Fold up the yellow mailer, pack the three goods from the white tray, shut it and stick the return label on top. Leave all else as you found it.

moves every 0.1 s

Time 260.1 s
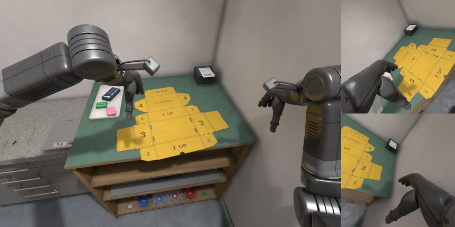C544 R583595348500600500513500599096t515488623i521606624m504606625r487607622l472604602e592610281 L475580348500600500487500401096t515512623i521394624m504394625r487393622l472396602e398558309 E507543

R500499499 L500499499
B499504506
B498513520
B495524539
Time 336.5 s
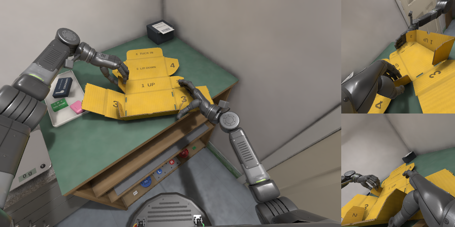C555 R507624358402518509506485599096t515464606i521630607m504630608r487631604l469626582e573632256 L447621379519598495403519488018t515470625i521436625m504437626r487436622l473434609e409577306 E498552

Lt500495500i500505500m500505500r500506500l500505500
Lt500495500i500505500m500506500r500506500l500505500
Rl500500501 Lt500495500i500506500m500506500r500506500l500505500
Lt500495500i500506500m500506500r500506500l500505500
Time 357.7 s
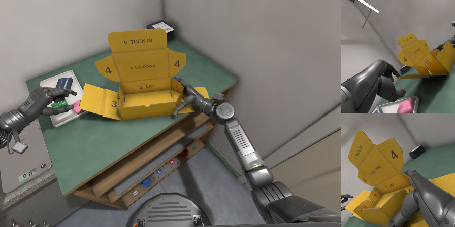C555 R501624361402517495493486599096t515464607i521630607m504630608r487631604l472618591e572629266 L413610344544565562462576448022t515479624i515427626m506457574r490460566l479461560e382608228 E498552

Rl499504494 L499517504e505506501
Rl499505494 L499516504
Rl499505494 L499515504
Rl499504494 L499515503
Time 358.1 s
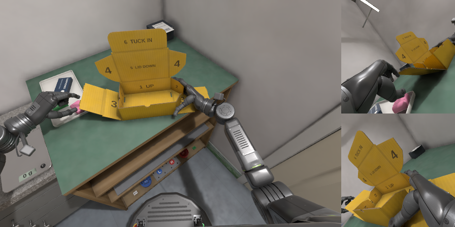C555 R501624361402517495493486599096t515463606i521630607m504630608r487631604l471622587e572629266 L413616345545564563463577448022t515479624i515427626m506457574r490460566l479461560e385611228 E498552

Rt498502501 L499511503
Rl499503495
hold
hold
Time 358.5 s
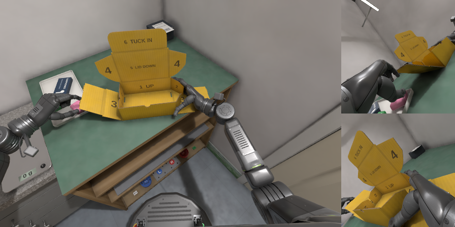C555 R501624360402517495493486599096t515463606i521630607m504630608r487631604l470624585e572629266 L413618345545564563463577448022t515479624i515427626m506457574r490460566l479461560e386612229 E498552

Rl500503495 L511499503500506500500
L524496505500512500500
Rl500503495 L532496507500515500500
Ri501496503l500504495 L532500507499513500500
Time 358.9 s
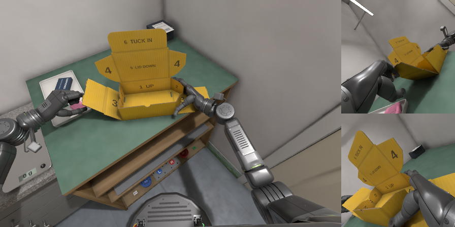C555 R501624360402517495493486599096t515463606i521630607m504630608r487631604l470625583e572629266 L424616346554564555455577455023t515479624i515427626m506457574r490460566l479461560e386612234 E498552

L531503507499511500500e500500519
Rl500503495 L530505506500509500500e502501517
Ri500496503 L529506506500507500500
Rt498503502l501502497 L528505505500506500500
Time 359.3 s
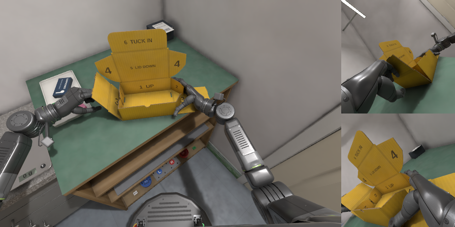C555 R501624360402517495493486599096t515463606i521630607m504630608r487631604l468628578e572629266 L437617348560564548450577460022t515479624i515427626m506457574r490460566l479461560e387613241 E498552

Rl501501499 L525499505500505500500
Rl501500501 L523493505
Rt499503502i500496502 L521489505499502500500
Rl501499502 L520488505498502501500
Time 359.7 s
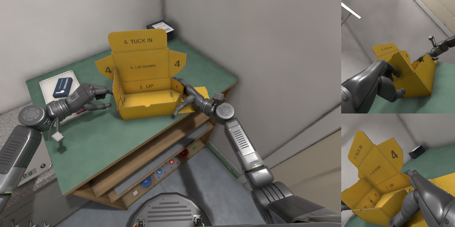C555 R501624360402517495493486599096t515463606i521630607m504630608r487631604l468628578e572629266 L446614349561565545448576462021t515479624i515431625m506457574r490460566l479461560e388613246 E498552

Rl501499502 L518489505495504507500i500497500
Rl501498502 L518492505492507513500i500493501
Rl501497504 L518494505489510517500i500490501
L514496506487510519500i500491501
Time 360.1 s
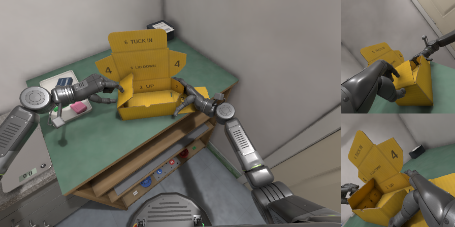C555 R501624360402517495492486599096t515463606i521630607m504630608r487631604l469626582e572629266 L453610350552579531431561460022t515479624i515427625m506457574r490460566l479461560e382604256 E498552

Rl500500501 L509499505487508521500
Rl500499501 L505503505488506522500i500496501
Ri500496503l500498502 L504504505488505523500
Rl500497503 L505504505488505525500i500499500
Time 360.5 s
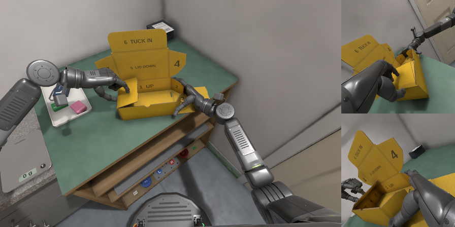C555 R501624360402517495492486599096t515463606i521630607m504630608r487631604l470624584e572629266 L455610351526596512413529459024t515479624i515423626m506457574r490460566l479461560e381594271 E498552

Rt498503502l500499501 L505504505489506525500i500501500
Rt498503503 L504505505491507521500
Rl500501499 L501507504495507513500i500502500
L499509503498507504500i500503500
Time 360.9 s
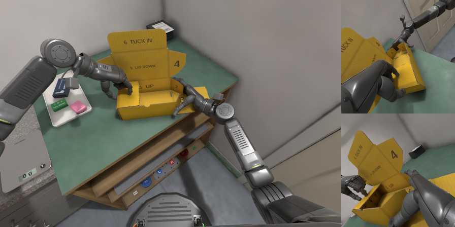C555 R500624360402517495493486599096t515464607i521630607m504630608r487631604l470624584e572629266 L456611352503600502406503466024t515480624i515424625m506457574r490460566l479461560e386587285 E498552

Ri500496503 L497512502500508500500
Rl500499501 L497516502500508499500i501503500
L496520502501508495500i501504500
Rt498503501l500498502 L494525502501507489500
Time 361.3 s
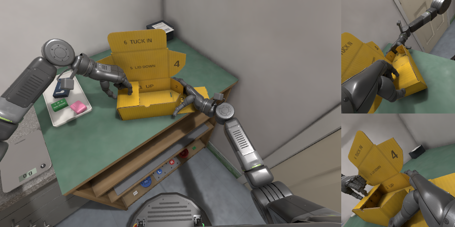C555 R500624361402517495492486599096t515464607i521630607m504630608r487631604l470623585e571629266 L456612353511599504403511477024t515480624i515425625m506457574r490460566l479461560e387589285 E498552

L491531501502507480500i501504501
Rl500499502 L490535500503506476500t500498500i501503501l500500499
Rt498503502i500495503l500499502 L494519502504503481500t500493499i501507499m500500498r500500498l500500498
Rl500497503 Lt500500501i500501500m500499500r499500500l501500500
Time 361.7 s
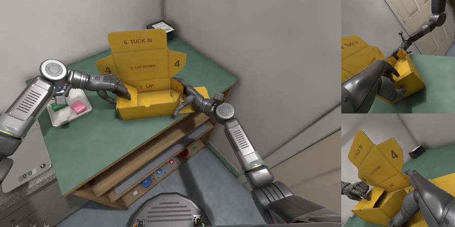C555 R501624360402517495492486599096t515463606i521630607m504630608r487631604l470622587e572629266 L455619352536593506408537484022t515478624i516427626m506456573r490460566l478461559e388597278 E498552

L498507502m500501501
Li499500500m500501502r500500501l500500501
Rt498503502
Lt500498499
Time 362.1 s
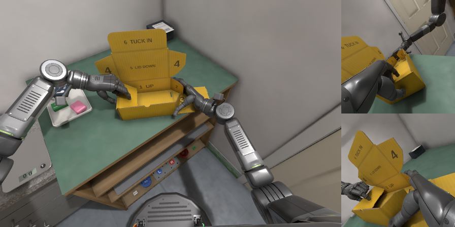C555 R501624361402517495492486599096t515463606i521630607m504630608r487631604l470619589e572629266 L454620352536593507408537484023t515480625i515426626m506456573r490460566l478461560e388598278 E498552

L498507502499500503500t501490498i501509498m500500501r500500499l500500499
Rt498503502 L499506502498500510500m500500499r500500498l501500498e500490510
Rl500500501 L499506502497500515500t500492499r500500497e501485515
Rl500499501 L500505502497500516500m500501500l500499498
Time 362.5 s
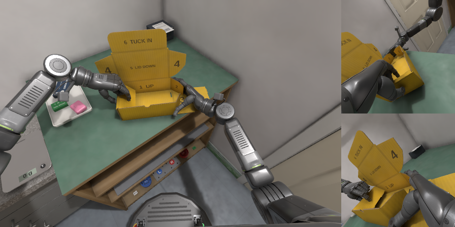C555 R501624360402517495492486599096t515464606i521630607m504630608r487631604l470620589e572629266 L454620352522597504404522484017t515475624i515430625m506456571r490460564l479461558e387594280 E498552

Rl501499501 L500504502497501516500m500501500
L500503502497501516500t500495499
Rl500501499 L500503502497501517500t500495499i501505500
L500503501497501517500t500495499i501505500
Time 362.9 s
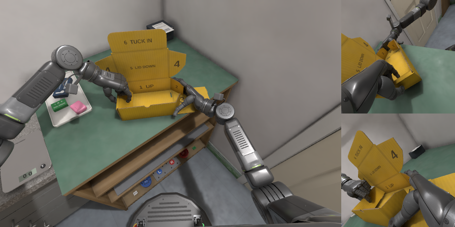C555 R501624360402517495493486599096t515464606i521630607m504630608r487631604l471619589e572629266 L454621352499600500401499485012t515472624i516432624m506457571r490460563l478460557e389589287 E498552

L501503501497501517500t500495499i501506499r500499499
L500504502497500516500t500494499i500508499m500499499l501500499
Rl500500499 L500507502498500513500t500492498i500508498r500499498
L500513501499500510500t501491498i501508498m500500498l500500498
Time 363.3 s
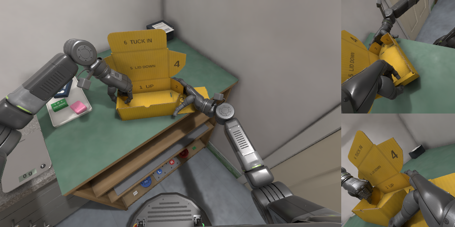C555 R500624360402517495493486599096t515464606i521630607m504630608r487631604l471620589e572629266 L453622352480598497403479486008t515470623i516437624m506456570r490459562l479460556e393586293 E498552

L501517501499501508500t501490497i501508498m500500497r500499497
Ri501496503 L501520501498501507500t501491498i501505499m500500497l500499498
Rl500500501 L501516502499500505500t500495499i499500501m500500497r500500497l501499498
L500511501t500497500i499497502m500500497r500499497l501499498
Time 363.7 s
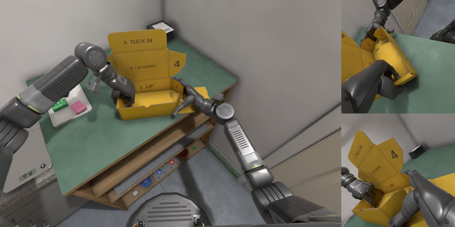C555 R501624360402517495493486599096t515464606i521630607m504630608r487631604l471620588e572629266 L453627352469595496406469486006t515469623i516439624m506456566r490458559l479459553e396586295 E498552

Rl500499502 Lt500498500i499496502m500499498r500500499
Rl500498502 Lt500499500i500497501m500500501
Lt501500500i500498500m500500503r500501502l500501502
Ri500495503l500499500 Lt500501500m500500504r500501503
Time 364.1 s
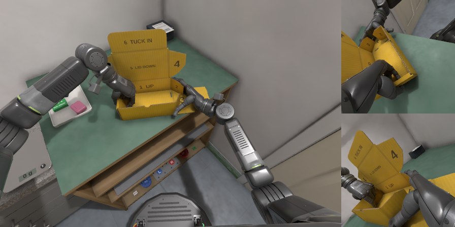C555 R501624360402517495493486599096t515464606i521630607m504630608r487631604l471618590e572629266 L454627352469595496406469486010t515470624i515435625m506456567r490459559l479460554e396586295 E498552

Rl499501499 Lt501495499i501505499m500500503r500501503l500501503
L498503501t501484495i502516495l500500501
L497503501499500499500t502477492i503522492m500500499r499499499l500500499
Lt502478492m500500497r499499498l500499498
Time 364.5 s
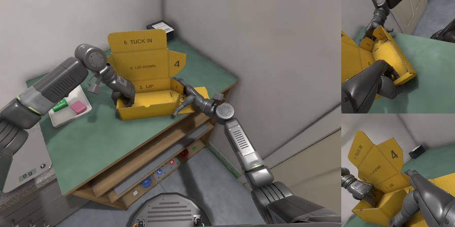C555 R501624360402517495493486599096t515464606i521630607m504630608r487631604l471620589e572629266 L453628352470595496406470486001t515466623i517444622m507456568r490458560l478460555e396586294 E498552

Ri500496503 L497503501500500499500t503476491i503518493r500499498
Rl501500500 Lt503475490m500499498r500500498l500499498
L497502501t504474489m500499498
L496503501t504473488i503515493r500500498
Rt498503501l500500499 L496503501t504472488i503517493
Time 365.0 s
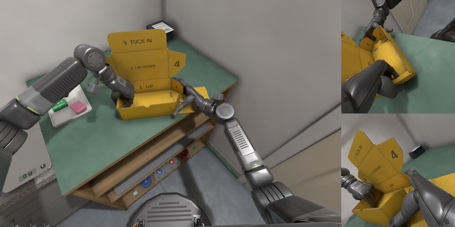C555 R500624360402517495493486599096t515464606i521630607m504630608r487631604l471620589e572629266 L453628352470595496406470487000t515465623i518446622m507455565r490456559l478459552e395586294 E498552

L496503501500499498500t504471487i503518492m500500499l501500499
Li502519491r500500498
Lt504470486i501520490m500500498
Rt498504503l500500501
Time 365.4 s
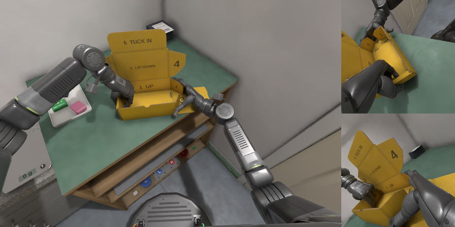C555 R500624360402517495493486599096t515463605i521630607m504630608r487631604l471620588e571629266 L452628352471596496405471487000t516465623i517446623m507454564r490455558l479459552e395587294 E498552

hold
Rt498504504l500499502
Lt504474488i503516492l500499499
Rt498504503 Lt501489496i501507497r500500499l500500499
Rl500499500 Lt500501500i500499500m500500501r500500501l500501500
Rl500500499 Lt500501500m500500501r500500501l500501501
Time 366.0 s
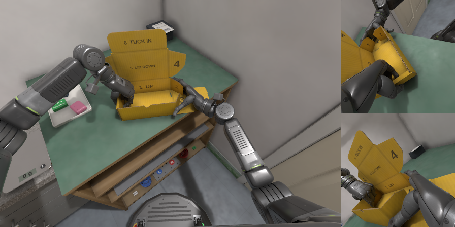C555 R500624360402517495493486599096t515464607i521630607m504630608r487631604l471619590e571629266 L453628352471596496405471487001t515465623i517445623m507454563r490455558l478459551e395587294 E498552

Rl500501498 Lt500501500i500499500m500501500r500501500
L496497501m500500499
L496490501500500499500
L495483501501500494500r500500499
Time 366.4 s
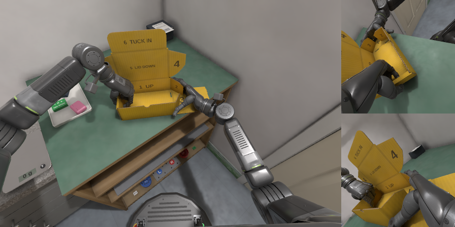C555 R500624360402517495493486599096t515464607i521630607m504630608r487631604l471620588e571629266 L453627352471596496405471487004t515467623i517443623m507454564r490455559l478459552e395586294 E498552

Rt498503501l500500501 L495481501502499489500
Rl500499501 L494485501502499484500
Rl500498502 L495491501502500482500
L494497501503500481500i500504499
